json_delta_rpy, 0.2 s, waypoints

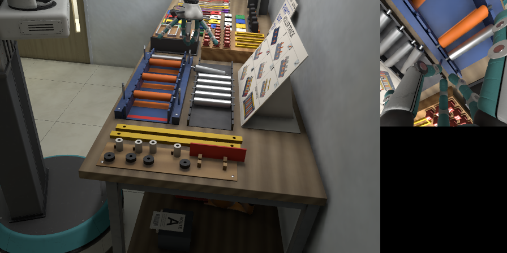R 614 50 922, -5 -12 -99, 36 92 -13, 21, tips 0 -19 146, 112 -36 129, 11 15 147, -11 15 147, -111 -36 131. Base. Camera 221 -1242 1425, 26 78 -56, 96 -27 6

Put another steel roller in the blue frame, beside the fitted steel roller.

{"arm": {"position": {"x": 4.5, "y": -6.2, "z": 1.0}, "rotation": {"roll": -0.1, "pitch": 0.1, "yaw": 0.5}, "grip": 0.17, "thumb": {"thumb_x": 0.0, "thumb_y": -4.0, "thumb_z": 0.0}, "index": {"index_x": 0.5, "index_y": -0.1, "index_z": -0.5}, "middle": {"middle_x": 2.0, "middle_y": 4.0, "middle_z": 0.0}, "ring": {"ring_x": -2.0, "ring_y": 4.0, "ring_z": 0.0}, "little": {"little_x": -1.8, "little_y": -0.4, "little_z": -1.9}}, "base": {"forward": 0.1, "left": 0.2, "turn_left": 0.0}}
